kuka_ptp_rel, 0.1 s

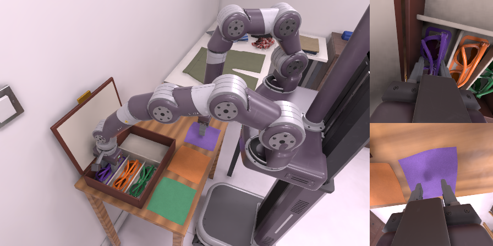R joints -26 29 51 100 59 -1 -33, 312 -67 49, 1 -1 -100, 0 -100 1, 49. L joints 10 68 28 39 2 37 -101, 600 279 31, 13 0 -99, -99 0 -13, 37. Torso joints 749. Base. Camera 160 667 813, 23 -67 -70, -93 -37 5

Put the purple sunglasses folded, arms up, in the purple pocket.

L: PTP_REL {A1 -0.03, A2 0.23, A3 -0.07, A4 -0.13, A5 -0.01, A6 -0.03, A7 0.04}
L: GRIP(35.9)
